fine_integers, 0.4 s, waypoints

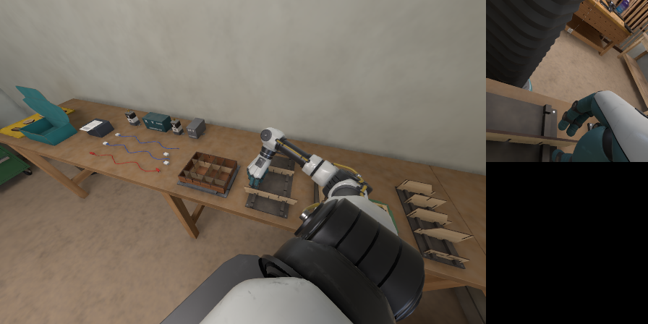R 339 -408 90, 2 2 -100, -13 99 1, 25, tips 15 27 124, 24 67 125, 7 67 125, -10 40 66, -21 39 59. Base. Head -42 46. Camera 51 -59 704, 52 -46 -73, -66 -75 0
33858,-40752,9036,-2014,31162,242,2511,1507,2676,12439,2371,6687,12522,652,6686,12518,-957,4002,6570,-2094,3902,5934,0,0,0,-7249,8084

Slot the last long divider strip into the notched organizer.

27339,-43499,8667,-8042,30321,57,2512,1529,2727,12448,2377,6721,12505,653,6693,12519,-960,4004,6546,-2157,3911,5889,-4,4,1,-7237,8084
